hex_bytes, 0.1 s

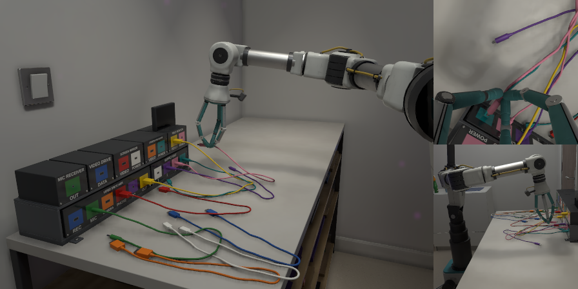R -25 291 1122, -16 98 8, -33 2 -94, 0, tips 0 -11 199, 2 1 199, -6 3 199. Base. Camera 393, 0 25 97, 100 1 0

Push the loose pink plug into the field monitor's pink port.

7798347D67F57FE7FDFFF800800800800800800800800800800800800
